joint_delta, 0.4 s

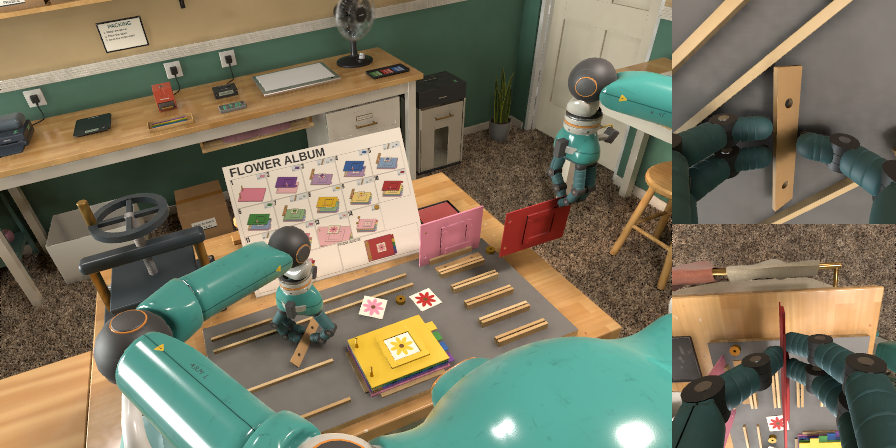R joints 93 91 -64 98 -75 99 32, 444 -390 1084, 1 0 -100, -100 1 -1, 0, tips 0 -7 145, 12 7 146, -12 6 146. L joints 91 55 -79 98 -90 81 -69, 484 161 901, -1 1 -100, -65 -76 -1, 16, tips 0 17 130, 12 -16 130, -12 -16 130. Torso joints 469. Base. Camera -157 262 1638, 78 -23 -59, -35 -93 -10

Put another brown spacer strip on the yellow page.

Rt500520489i500483491m500478488 L500510495524491491516520t500510501i500490500m500490500 B500500500
